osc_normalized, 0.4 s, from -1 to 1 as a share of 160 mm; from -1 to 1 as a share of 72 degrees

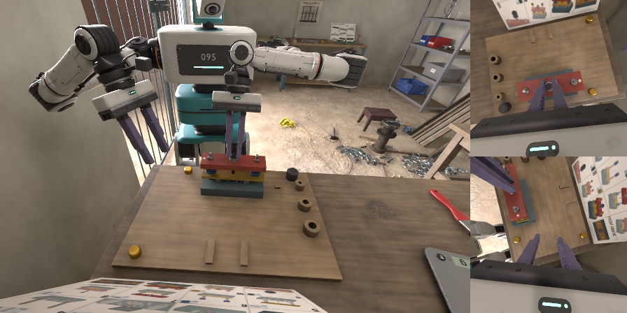R 465 -131 1065, 19 32 -93, 87 -50 1, 47. L 422 69 1030, 38 -7 -92, -18 -98 0, 17. Base. Camera 920 21 1390, -80 8 -60, 8 100 3

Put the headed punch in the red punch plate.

[0.000, 0.000, 0.000, 0.000, 0.000, 0.000, 0.27, 0.006, 0.001, 0.002, 0.000, 0.000, 0.000, 0.51, 0.000, 0.000, 0.000]
